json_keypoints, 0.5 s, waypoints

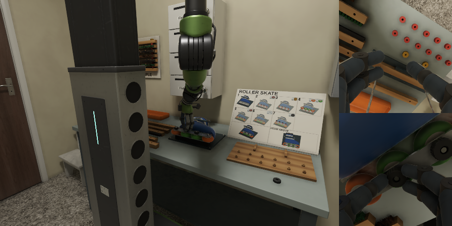R 322 -43 84, -2 0 -100, -50 -87 1, 16, tips 0 -17 146, 12 16 146, -12 15 146. L 219 500 278, 0 0 -100, -40 92 0, 28, tips 0 23 146, 12 -22 146, -12 -22 146. Base. Camera -499 -523 426, 79 56 -26, 58 -82 -3
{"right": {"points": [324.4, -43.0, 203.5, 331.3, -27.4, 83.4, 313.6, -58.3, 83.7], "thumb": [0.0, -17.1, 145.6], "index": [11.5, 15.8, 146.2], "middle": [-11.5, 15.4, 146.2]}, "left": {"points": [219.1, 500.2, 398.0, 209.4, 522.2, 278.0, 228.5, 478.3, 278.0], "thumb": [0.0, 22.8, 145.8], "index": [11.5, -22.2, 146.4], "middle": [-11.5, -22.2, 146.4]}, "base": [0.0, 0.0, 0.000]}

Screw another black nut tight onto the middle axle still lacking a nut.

{"right": {"points": [323.7, -43.2, 204.1, 329.6, -35.3, 84.0, 316.0, -51.0, 84.1], "thumb": [0.0, -6.2, 141.1], "index": [11.5, 9.7, 143.8], "middle": [-11.5, 8.5, 143.6]}, "left": {"points": [219.1, 499.9, 398.1, 209.3, 522.1, 278.1, 228.6, 477.9, 278.1], "thumb": [0.0, 22.7, 145.8], "index": [11.5, -22.7, 146.7], "middle": [-11.5, -22.1, 146.4]}, "base": [0.0, -0.1, 0.000]}
